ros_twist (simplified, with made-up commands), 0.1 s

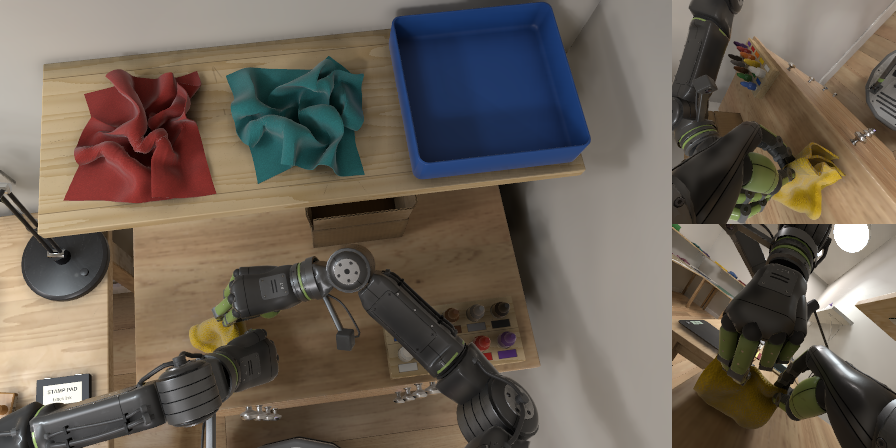R 467 -26 100, -1 58 -82, 1 82 58, 3, tips 15 36 125, 21 53 126, 9 55 126, -10 43 56, -22 42 51. L 398 -29 100, 33 29 -90, -1 95 31, 1, tips 15 -37 125, 25 -53 125, 8 -53 127, -10 -43 56, -22 -42 51. Base. Camera 277 -144 1044, 31 -8 -95, -22 -98 1

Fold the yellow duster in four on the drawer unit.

right_twist: {linear: {x: 0.002, y: -0.109, z: -0.026}, angular: {x: 0.00, y: 0.00, z: 0.00}}
right_gripper: {position: 0.000}
right_thumb: {thumb_x: 0.000, thumb_y: 0.000, thumb_z: 0.000}
right_index: {index_x: 0.000, index_y: 0.000, index_z: 0.000}
right_middle: {middle_x: 0.000, middle_y: 0.000, middle_z: 0.000}
right_ring: {ring_x: 0.000, ring_y: 0.000, ring_z: 0.000}
right_little: {little_x: 0.000, little_y: 0.000, little_z: 0.000}
left_twist: {linear: {x: 0.000, y: -0.103, z: -0.030}, angular: {x: 0.00, y: 0.00, z: 0.00}}
left_gripper: {position: 0.000}
left_thumb: {thumb_x: 0.000, thumb_y: 0.000, thumb_z: 0.000}
left_index: {index_x: 0.000, index_y: 0.000, index_z: 0.000}
left_middle: {middle_x: 0.000, middle_y: 0.000, middle_z: 0.000}
left_ring: {ring_x: 0.000, ring_y: 0.000, ring_z: 0.000}
left_little: {little_x: 0.000, little_y: 0.000, little_z: 0.000}
cmd_vel: {linear: {x: 0.000, y: 0.000}, angular: {z: 0.00}}
